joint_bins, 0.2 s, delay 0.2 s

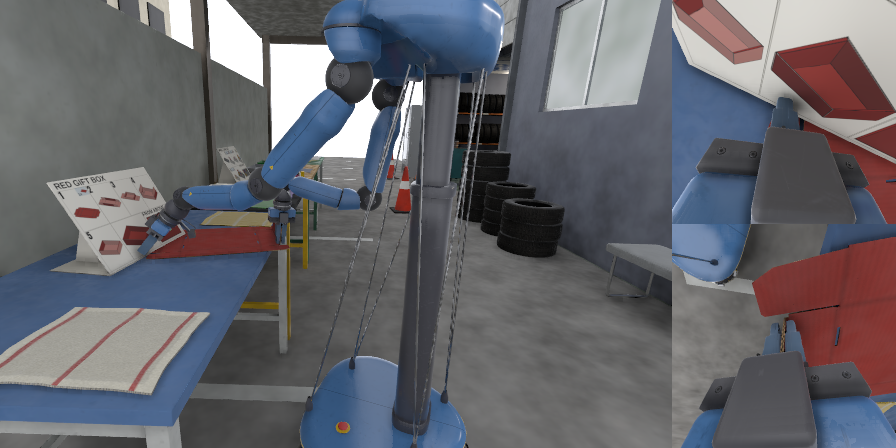R joints -21 2 105 1 -103 -109, 431 -73 816, 5 5 -100, 76 64 7, 9. L joints -4 36 47 -27 -52 46, 757 249 830, 55 32 -77, 51 -86 0, 0. Torso joints 682. Base. Camera -207 1075 1232, 33 -91 -26, -94 -35 3

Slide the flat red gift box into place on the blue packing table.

128 128 129 128 128 128 15 126 121 140 128 122 128 0 128 128 128 128
